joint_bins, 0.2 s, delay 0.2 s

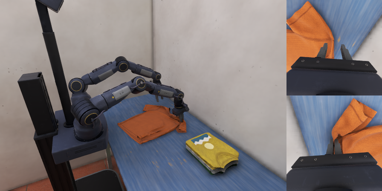R joints -18 88 -51 36 35 54 -98, 722 -119 32, 22 0 -97, -97 -10 -22, 3. L joints -15 73 -34 48 14 54 -78, 695 168 86, 17 0 -99, 95 25 17, 44. Torso joints 572. Base. Camera 45 -986 731, 36 84 -42, 91 -41 -4

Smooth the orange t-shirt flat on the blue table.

128 128 128 128 128 128 128 0 130 133 128 122 129 131 134 101 128 128 128 128
